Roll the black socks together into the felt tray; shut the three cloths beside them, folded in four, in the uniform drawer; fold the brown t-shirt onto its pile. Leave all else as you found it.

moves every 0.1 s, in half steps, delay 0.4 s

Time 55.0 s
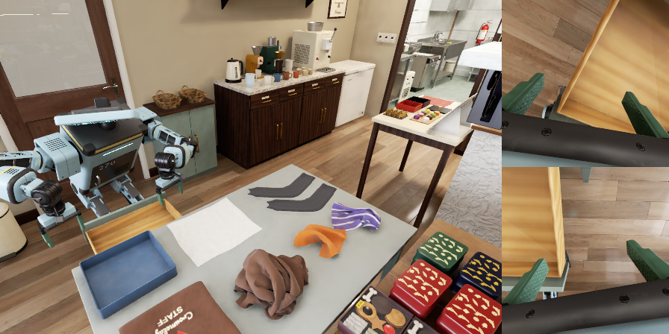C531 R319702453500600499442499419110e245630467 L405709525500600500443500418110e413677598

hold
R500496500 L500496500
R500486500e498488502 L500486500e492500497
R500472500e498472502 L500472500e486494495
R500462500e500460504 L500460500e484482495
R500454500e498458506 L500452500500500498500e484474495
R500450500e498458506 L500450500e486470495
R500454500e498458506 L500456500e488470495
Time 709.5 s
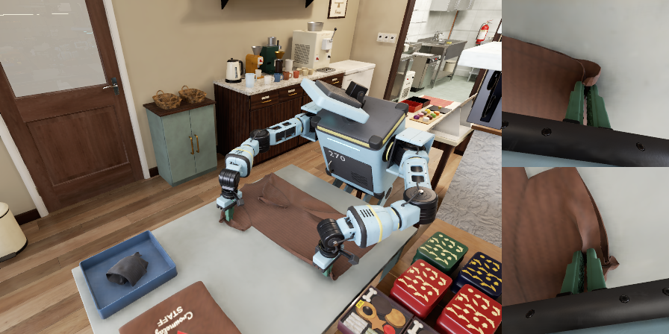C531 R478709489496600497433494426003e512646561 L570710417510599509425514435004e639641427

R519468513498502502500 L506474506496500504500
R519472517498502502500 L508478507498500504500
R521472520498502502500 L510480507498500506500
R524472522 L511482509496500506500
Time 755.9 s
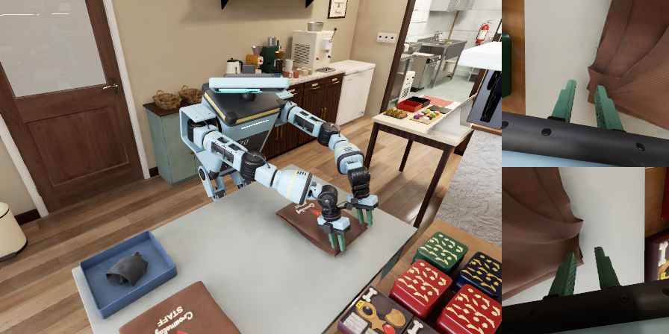C531 R586701438526592471560461430030e503638487 L625701472525592471440539570030e598639563

R489472513504500502500 L489470511504500504500
R483480519504500502503 L483480519504500504504
R474484532506500504500 L472484530506500504500
R467484544508500507504 L461484539506500504504
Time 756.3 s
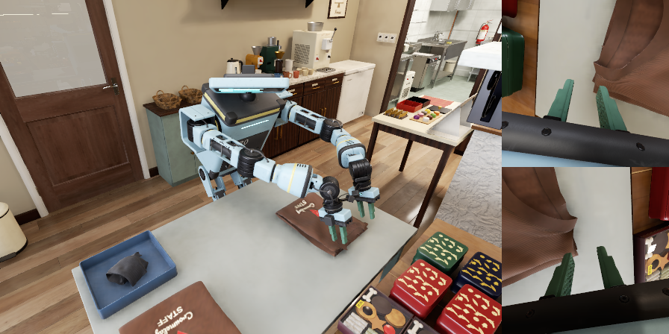C531 R585692439525592471560462430033e500633483 L625692473525592471440539570033e600634565

R458484553508500507500 L452484551508500507500
R449486562508500507504e450480466 L443486558510500507503e529484538
R445488570510500507500e452480470 L437488563509500509500e527484538
R440488574511500509503e456484475 L433490567509500509504e525488538
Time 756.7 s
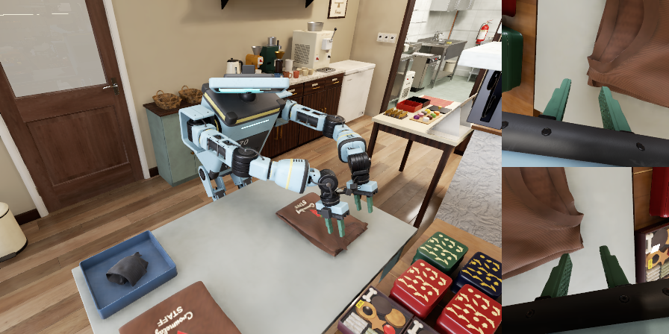C531 R580687445522594474561466429044e492629476 L620687478522594474439534571044e606631570

R436490579511500511500e456488477 L430492573511500509500
R436492581511500511504e461490481 L428492575511500509504
R436490581511500509500e467492485 L426488573511500509500
R438490580511500509504e469492488 L428490571511500509503
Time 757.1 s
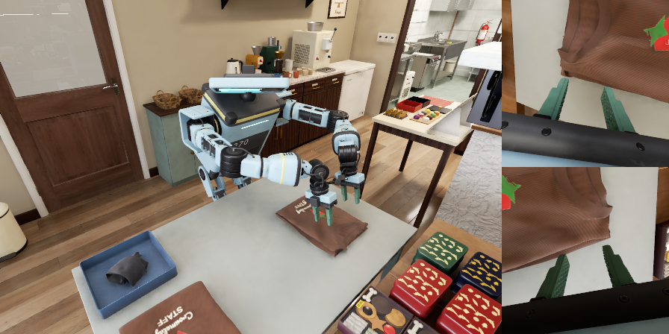C531 R571684456519596478562472427048e484626470 L609684489518596479437528573047e610628577

R440494576511500509500e475494490 L431494567511500511500
R444494572511500509503 L437496565509500509504
R451492565509500509500 L443494558508500507500
R456496555507500509504 L450496550508500507504
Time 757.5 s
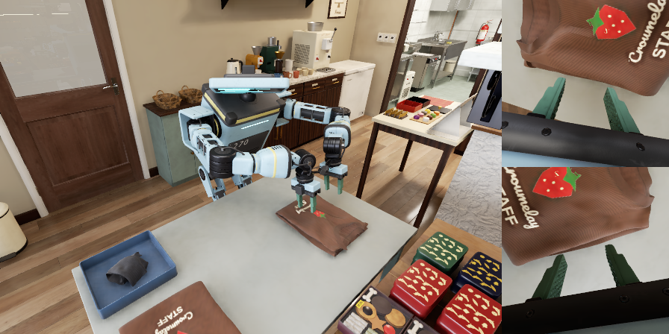C531 R557682474512598486564481425055e475623466 L593682505513598486436519574055e615626584

R464496545508500507500 L459496539508500507500
R473496534506500504500 L470496530506500504500
R487498517 L483498517504500502500
R496500506 L494500506502500502500
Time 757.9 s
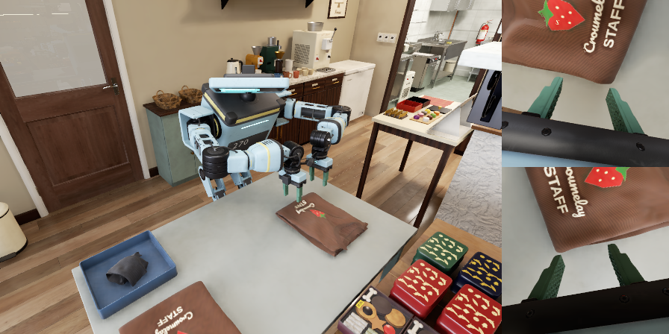C531 R543680491506600493565491424066e469622464 L578680520506600493435510575066e617626589

hold
hold
R500512502496500496500 L500512500496500496500
R500526504491500491500 L498526498491500491500
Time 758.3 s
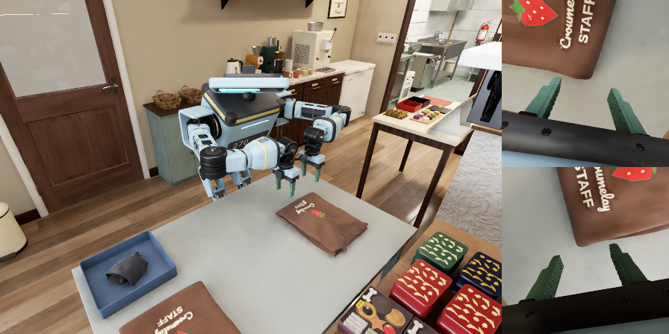C531 R539680497504600496565494424066e468623463 L572680526504600496435506576066e617626589

R500538506487500489500e500508500 L498536498485500489500
R500542506483500487500 L500542500483500487500
R499546508483500487500 L498546500483500485500
R497546508485500487500 L498546500485500487500e498518498
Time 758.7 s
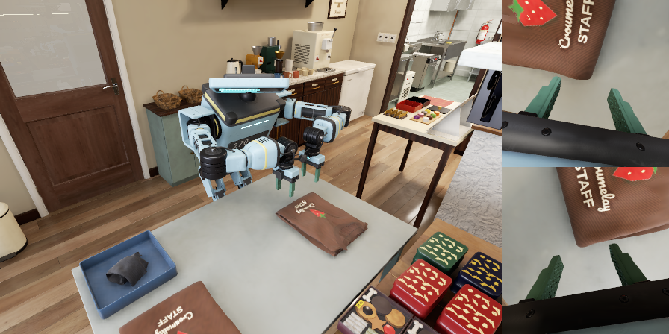C531 R539680497505600495565493424066e468623463 L572681526505600495435507576066e617627589

R498544506489500489500 L496544500489500491500
R498540504491500491500 L498538500490500493500
R500536502 L500534498
R502534500 L500534498
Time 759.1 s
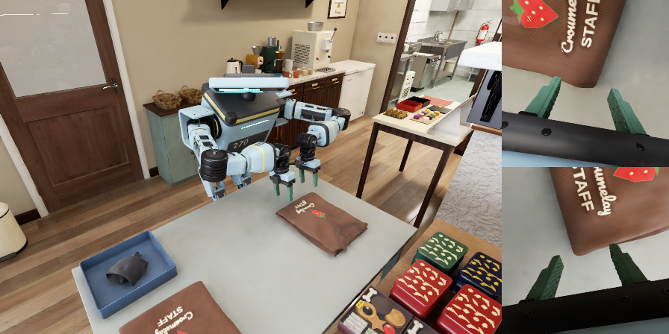C531 R539690498514598483563478426066e469626463 L572690525515597483436522574066e617631590

R502530498 L502532498
R502530496 L502530498
R502528498 L502528498
R502524498e504506502 L502526498
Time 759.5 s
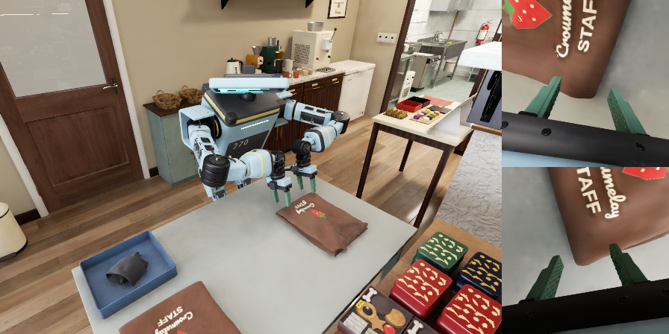C531 R538699499520595476562469428066e469632464 L572698525520595477438531572066e617636590

R500520498 L502520498
R500516498 L502514498
L500508500
R502502500
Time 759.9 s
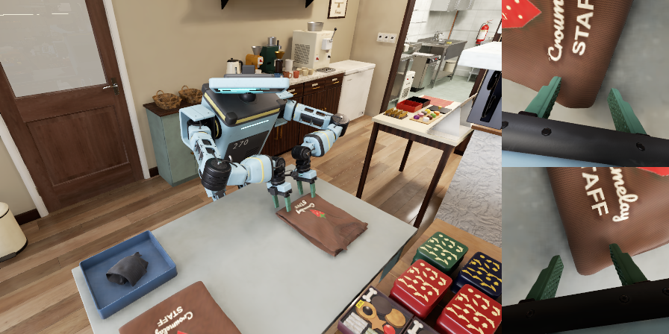C531 R539705499520595476562469428066e470636464 L572705525520595477438531572066e616640590

hold
hold
R504500496496500496493 L502502496496500496493
R507500492491500491485 L505500492490500493486
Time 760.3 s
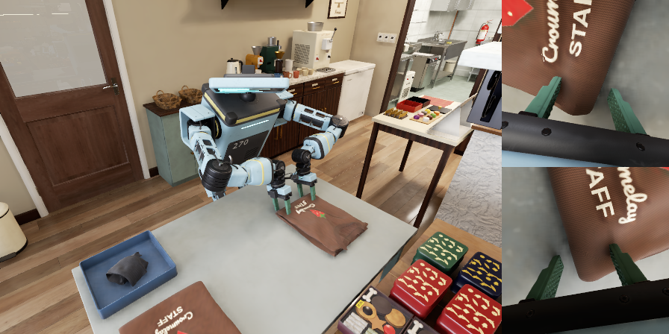C531 R539708498520595477562469428066e470637465 L573708524520595477438531572066e616641590

R507502490489500491500 L507500490489500491500
R507500492491500491493 L507500492491500491492
R507500490491500491500 L507500492489500491500
R507500492491500491493 L507500492489500491493
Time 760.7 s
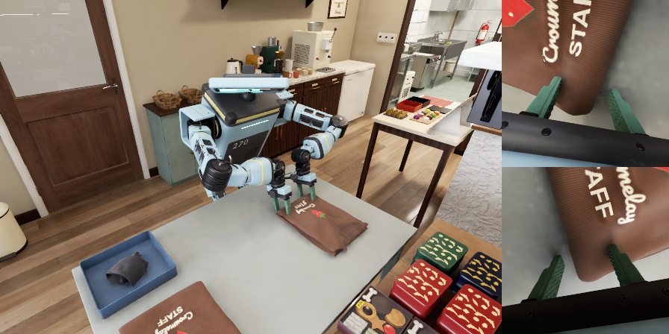C531 R539708498522594475561467428055e470637465 L573708524522594475439533572057e616641590

R507502492489500491500 L507502492491500491500
R504502494489500491493 L505502492491500491493
R506502494491500491500 L507502492489500491500e496500496
R507502492491500491492 L506502494489500491492
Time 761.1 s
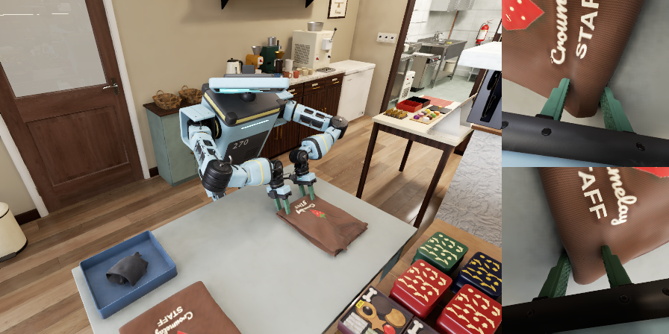C531 R541708496528591468559458431038e470637465 L574708522528590467441543568037e615642590

R507504492491500491500 L507504492491500491500
R504504494491500491493 L504504494491500491492
R504504494489500491500 L507504492491500491500
R504504494489500491493 L504506494490500493493
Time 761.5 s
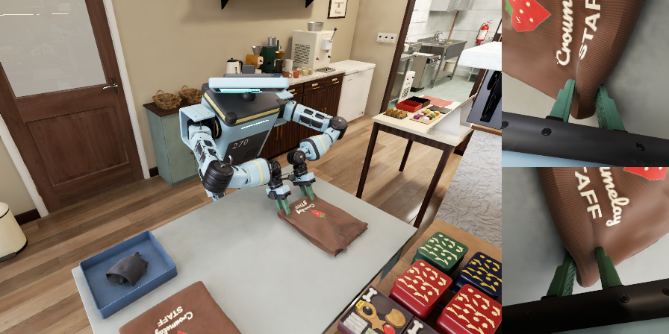C531 R542708495534586461556449435024e471638465 L575708521534585460444552565024e615643589

R504504494492500493500 L504504496490500493500
R502504496494500496500 L502504498494500494500
L502504500
hold
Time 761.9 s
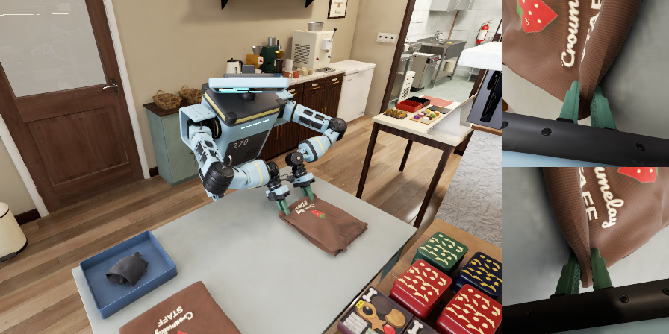C531 R543709494540579453551439440011e471641466 L576709519540579454448561560011e614645589

R500504498500500500500 L502504500500500500500
R500504498500500500494 L502504500500500500494
R500504498500500500494 L502504500500500500494
R500504498500500500495 L502504500502500500495
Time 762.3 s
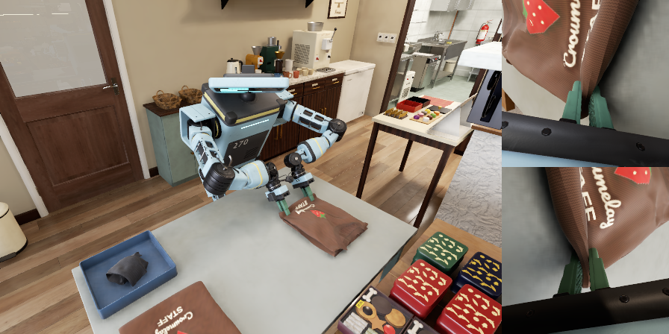C531 R543709494542577451550436442011e472642466 L576709519542577451450564558011e614646589

L502504500502500502495
L502504500502498502495
hold
L502506500502500500500
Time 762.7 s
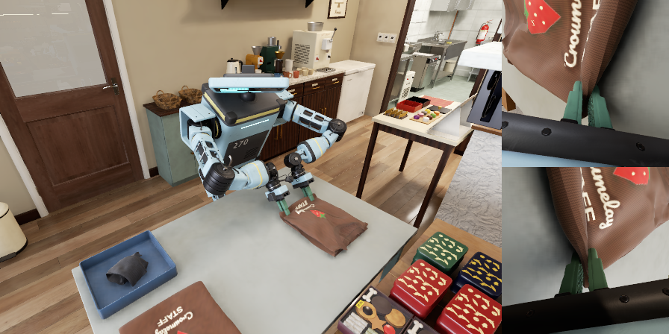C531 R543709493543576451550435443009e472642466 L577709519542576451451565558009e614646589

hold
hold
hold
R502496498 L502496500
R502486496 L504486498
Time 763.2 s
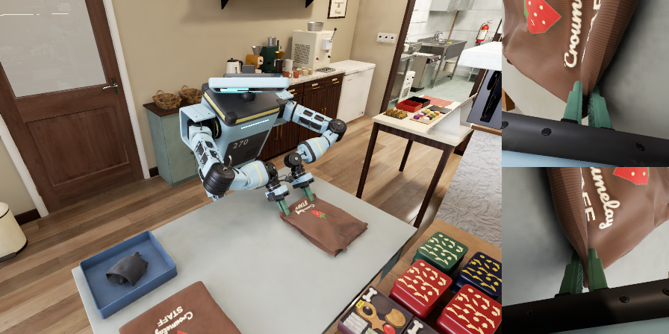C531 R543709493543576451550435443009e472642466 L577709519542576451450565558009e614646589

R502478494 L506478496
R505472492e500474496 L506470494
R507468492 L504466494
R506466494 L504466494
R507464490 L507466492
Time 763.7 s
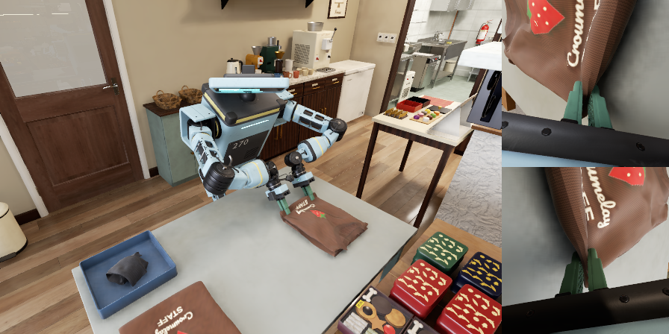C531 R544706493542576451550435442008e471640466 L577706519542577451450564558009e615645589

R511462489502500502500 L509464491e504468496
R513462487 L513460487502500500500e504464496
R513460485 L513460485
R513460483502500500500 L513462483502500502500
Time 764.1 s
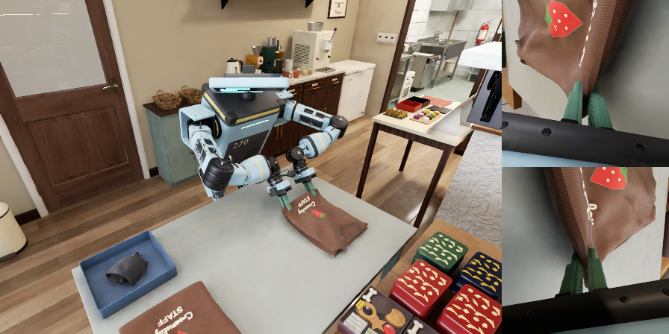C531 R545700492542576451550436442008e471636465 L578700518542577451450564558009e615641589

R513464485502500502500 L513464485502500502500
R511470487502500502500 L511472487502500502500
R509478491 L509478491
R504488494 L504488494
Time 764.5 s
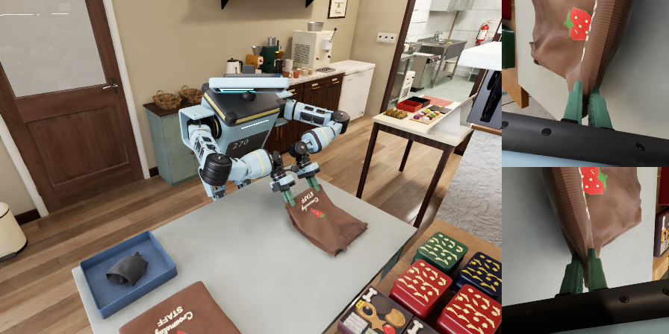C531 R548691489541578452551437441008e470630464 L581691515541577452450563559009e616635589

hold
hold
hold
hold
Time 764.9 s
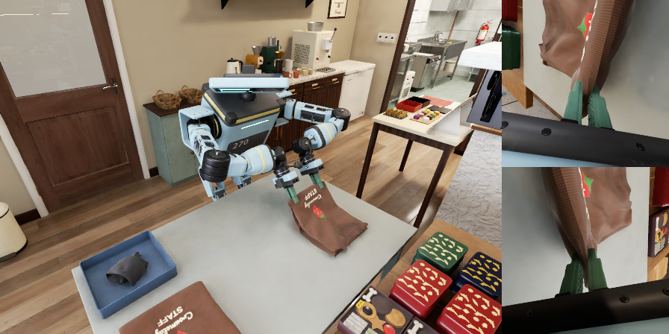C531 R550685486540579453552438441008e469626464 L583685512540579453449562560009e617631590

hold
R507488492 L506488494
R513476485 L513476487
R517466481e502472502 L518464479
R520460477 L520460475
R522452474 L524454474
R524450470 L526450472
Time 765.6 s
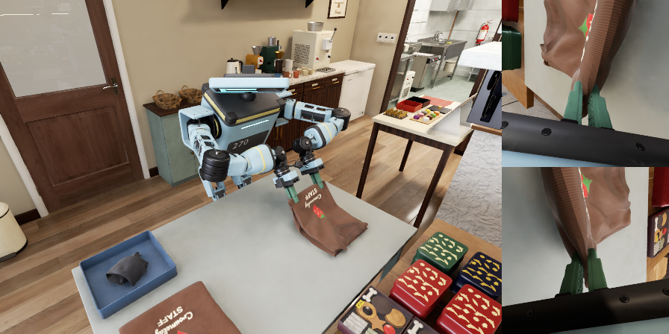C531 R550684485540579453552438441008e469625464 L583684512540579453449562560009e617630590

R526446468 L526446470
R526446470 L524448470
R526448472 L524448470e493468489
R524450472 L524450472
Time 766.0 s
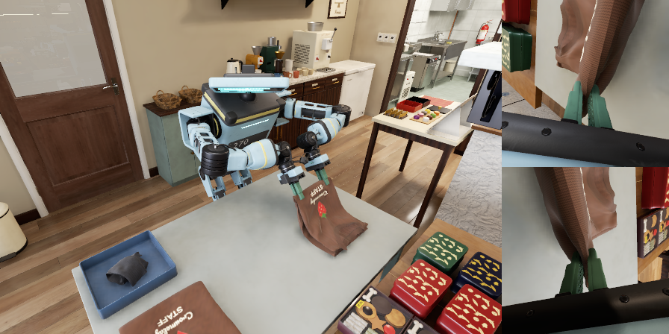C531 R555674480540579453552438440008e469618464 L588674506540579453449562560009e617624589

R524452472 L524452472
R524452472498500498500e504472506 L524454472
R524452472 L526452472498500498500
R524452472498500498500 L524452472
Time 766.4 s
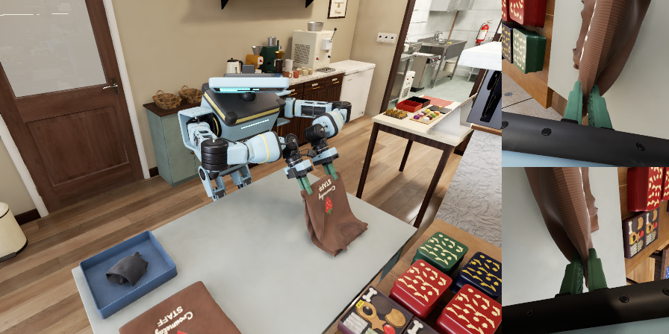C531 R561662473540579453552439440008e470613465 L594662499540579453449562560009e616618588

R524454472496500496500 L524452472496500496500
R524452470496500496500 L524454472
R522452472496500496500 L524452472496500496500
R522456476494500496500 L522454474494500496500
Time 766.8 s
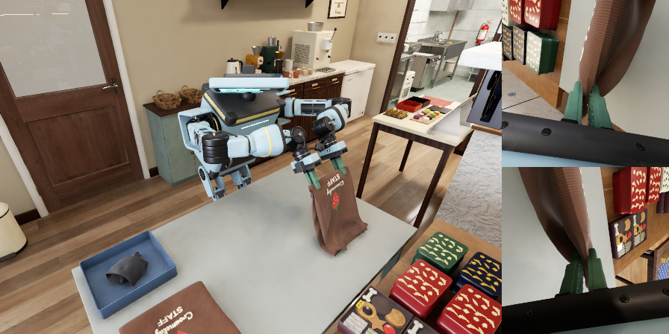C531 R566652467541578453551438441008e472608466 L600651493541578453449562559009e614613586

R520458479 L518458479
R518458479496500498500 L515460481496500498500e492476493
R513460481496500496500 L513460483496500496500
R509460481494500496500 L509460483496500496500
